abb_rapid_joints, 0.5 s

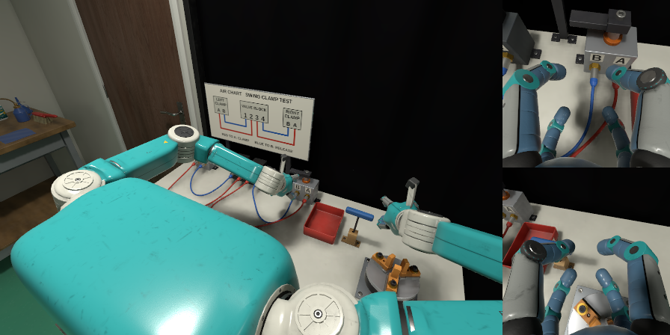R joints 99 94 -113 130 -154 31 41, 502 -328 216, 80 22 -55, -20 -77 -61, 37, tips 0 -25 123, 25 0 123, 0 25 123, -25 0 124. L joints 88 22 -88 90 -143 80 60, 574 18 130, 77 7 -64, 53 -62 57, 59, tips 0 36 123, 37 0 124, 0 -37 123, -36 0 123. Torso joints 486. Base. Camera -127 -284 719, 70 45 -55, 52 -85 -4
T_ROB_R: MoveAbsJ [99.5,94.1,-112.6,130.4,-153.6,31.3,41.2], vmax, fine, tool0;
T_ROB_R: g_MoveTo 37.0;
T_ROB_R: Set_thumb [0.0,-25.3,123.5];
T_ROB_R: Set_index [24.7,0.0,122.9];
T_ROB_R: Set_middle [0.0,25.1,123.3];
T_ROB_R: Set_ring [-24.9,0.0,123.5];
T_ROB_L: MoveAbsJ [87.7,21.8,-88.2,89.5,-142.9,80.1,60.2], vmax, fine, tool0;
T_ROB_L: g_MoveTo 59.1;
T_ROB_L: Set_thumb [0.0,36.0,122.6];
T_ROB_L: Set_index [36.7,0.0,123.6];
T_ROB_L: Set_middle [0.0,-36.5,123.0];
T_ROB_L: Set_ring [-36.1,0.0,123.0];
Set_torso [486.2];
Set_base [0.0,0.0,0.0];

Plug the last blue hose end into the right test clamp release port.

T_ROB_R: MoveAbsJ [98.8,93.8,-112.4,130.3,-154.6,31.3,42.0], vmax, fine, tool0;
T_ROB_R: g_MoveTo 37.1;
T_ROB_R: Set_thumb [0.0,-25.4,123.4];
T_ROB_R: Set_index [25.2,0.0,123.3];
T_ROB_R: Set_middle [0.0,25.6,123.3];
T_ROB_R: Set_ring [-25.3,0.0,123.5];
T_ROB_L: MoveAbsJ [86.2,21.1,-80.8,90.9,-126.9,100.4,75.1], vmax, fine, tool0;
T_ROB_L: Set_thumb [0.0,35.9,122.2];
T_ROB_L: Set_index [36.2,0.0,123.0];
T_ROB_L: Set_middle [0.0,-36.1,123.0];
T_ROB_L: Set_ring [-36.2,0.0,123.0];
Set_torso [489.1];
Set_base [0.1,0.0,0.0];
